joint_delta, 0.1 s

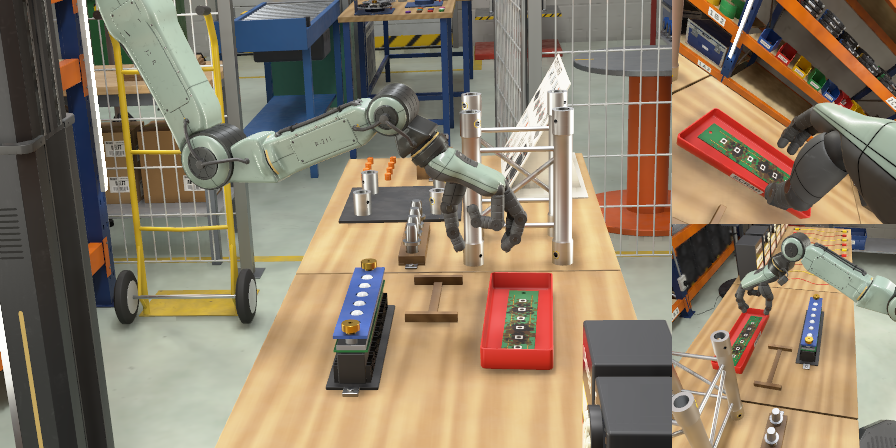R joints 19 19 93 8 -72 -12, 689 -165 154, 6 -2 -100, 99 -12 6, 57, tips 19 18 148, 31 94 150, 8 95 150, -13 48 79. Torso joints 741. Camera 617 -1909 736, -9 95 -30, 100 8 -6

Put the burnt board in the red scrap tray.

R515458587508448493500t500500500i500500500m500501500r500500500
